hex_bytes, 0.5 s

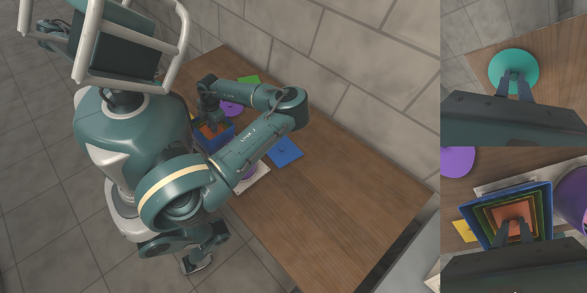R -47 720 583, 0 100 0, 61 0 -80, 22. L -358 788 910, 0 100 0, 99 0 15, 17. Base. Camera 811, -2 83 56, 100 2 0

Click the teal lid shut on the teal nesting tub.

80480F8BC800800800C7A800800800800800800E59800800800
